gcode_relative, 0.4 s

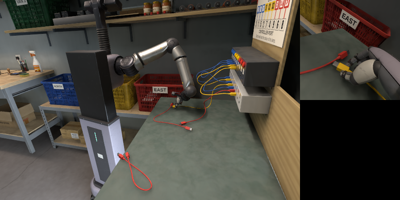R 214 -398 20, -8 41 -91, 92 38 9, 3, tips 14 28 104, 15 50 105, 6 37 58, -9 34 52. Base. Camera -776 -795 521, 79 48 -39, 49 -87 -7

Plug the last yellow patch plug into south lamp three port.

G91 G1 X0.1 Y0.3 Z24.4 A0.0 B0.0 C0.0 S0.0
M100 (thumb) -1.2 -12.5 6.8
M100 (index) -2.8 12.5 7.2
M100 (middle) 0.0 0.1 -2.9
M100 (ring) 0.0 0.0 -2.3
